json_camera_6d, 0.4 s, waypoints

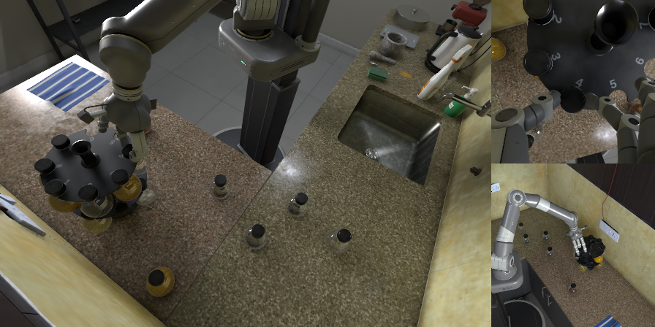R -307 -40 682, -30 64 70, -61 -70 38, 33, tips 0 -30 175, 30 99 175, 0 27 177, -30 101 174. Camera 840, 10 -54 -83
{"arm": {"position": [-0.307, -0.040, 0.682], "rotation": [-0.732, 0.319, -0.602, -0.613, -0.695, 0.376], "gripper": 0.033, "thumb": [0.000, -0.030, 0.175], "index": [0.030, 0.099, 0.175], "middle": [0.000, 0.027, 0.177], "ring": [-0.030, 0.101, 0.174]}}

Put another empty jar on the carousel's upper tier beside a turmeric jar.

{"arm": {"position": [-0.303, -0.019, 0.670], "rotation": [-0.855, 0.137, -0.500, -0.399, -0.790, 0.466], "gripper": 0.018, "thumb": [0.000, -0.017, 0.171], "index": [0.030, 0.098, 0.175], "middle": [0.000, 0.005, 0.170], "ring": [-0.030, 0.107, 0.170]}}
